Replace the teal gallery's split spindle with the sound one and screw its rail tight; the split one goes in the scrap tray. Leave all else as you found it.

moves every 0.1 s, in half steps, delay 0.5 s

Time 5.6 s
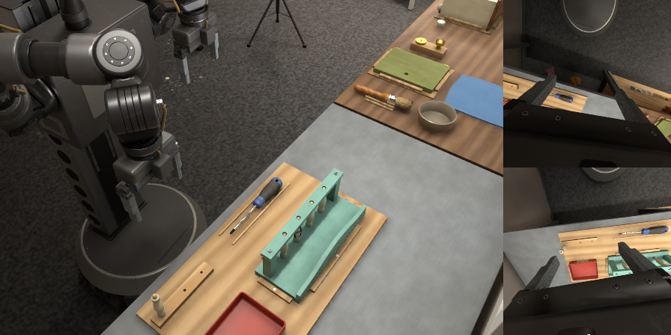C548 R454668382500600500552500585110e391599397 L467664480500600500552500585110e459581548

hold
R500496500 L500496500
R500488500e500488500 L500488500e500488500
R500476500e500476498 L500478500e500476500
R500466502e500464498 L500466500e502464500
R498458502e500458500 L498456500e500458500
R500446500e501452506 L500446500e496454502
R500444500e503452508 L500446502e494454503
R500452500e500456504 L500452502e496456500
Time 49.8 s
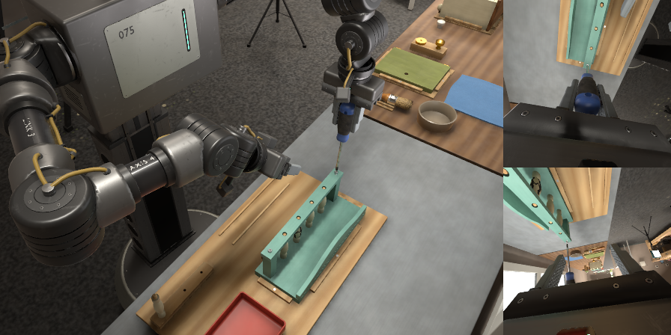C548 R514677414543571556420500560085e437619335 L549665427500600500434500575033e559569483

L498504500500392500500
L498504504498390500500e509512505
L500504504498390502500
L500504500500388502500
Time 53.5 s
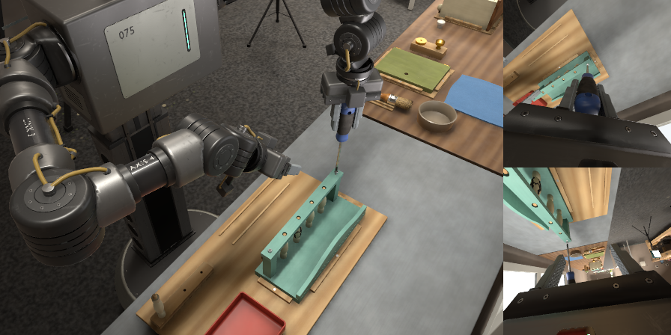C548 R514677414543571556420500560085e437619335 L548665426500600500600500502033e564577483

L500498502500608500500
L502500502500610500500e492488501
L504500502500610500500
L500500502500612498500
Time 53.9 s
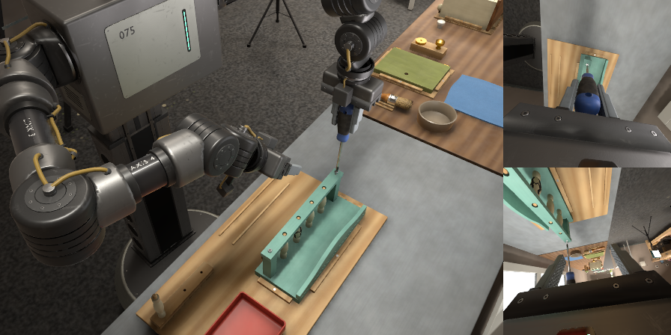C548 R514677414543571556420500560085e437620335 L548665427500600500563500422033e563574484

L498498500500608498500e492486497
L502498500500610500500
L502498500500610500500
L502500500500608500500e490488499
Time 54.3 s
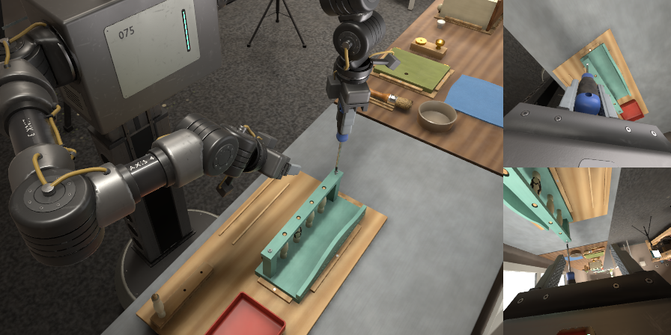C548 R514677414543571556420500560085e437620335 L548665427500600500499500400033e562573484

L500500500500610498500e498498500
L500500500500610498500
L502498500500610500500
L502498500500610500500
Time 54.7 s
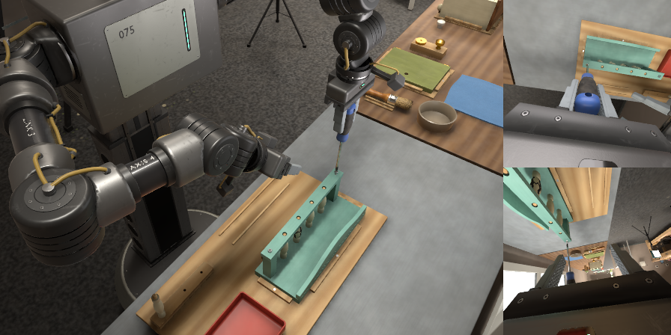C548 R514677414543571556420500560085e437619335 L549665427500600500426500432033e560570484

L500500500500610500500e504506500
L500500498500610500500
L502500498500602500500
L502508500500566500500
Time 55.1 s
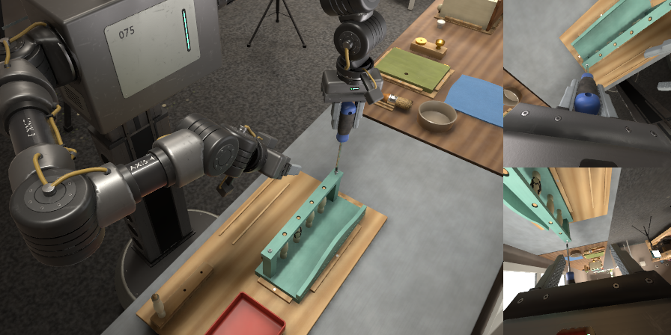C548 R514677414543571556420500560085e437619335 L549665427500600500401501515033e559569484

L498514502500518500500
L498512502500460500500
L498504500500416500500
L500506500500394502500
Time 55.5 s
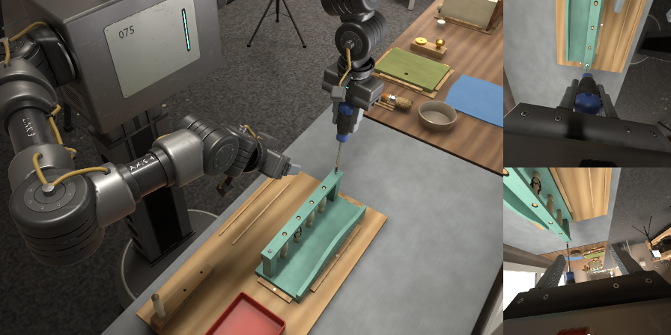C548 R514677414543571556420500560085e437619335 L549665427500600499434500575033e560569484

L500506500500390502500
L500506500500388502500e508512503
L496506500500388500500
L496506500500388500500
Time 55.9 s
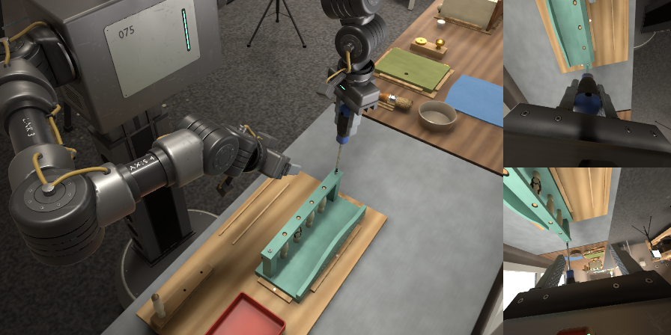C548 R514677414543571556420500560085e437619335 L549666427500600500448501585033e560570483

L498506502498388502500
L498506502498388502500e511514505
L498506498500390502500
L498506498500388502500e502506498
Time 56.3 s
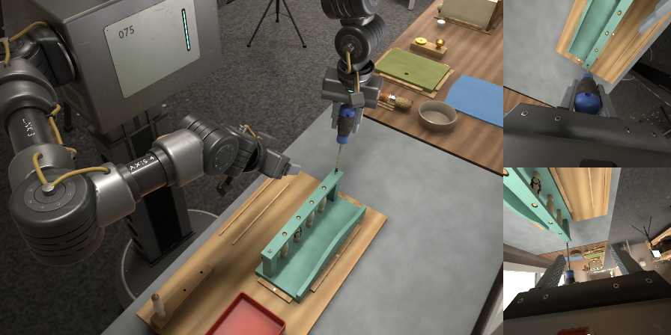C548 R514677414543571556420500560085e437620335 L549666427500600500401500514033e562573483

L498506498500388502500
L498506500498388502500e504508502
L498506500498388502500
L498506500498388502500
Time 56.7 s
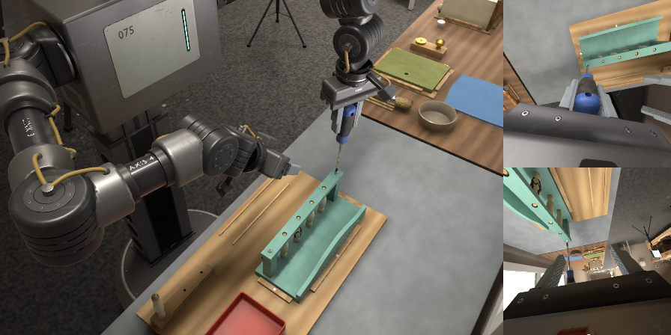C548 R514677414543571556420500560085e437619335 L549666427501600499421500439033e564576483

L498506500498388502500
L502506496500388504500e508514499
L502506496500388504500e502506498
L500506496500390502500e496494498
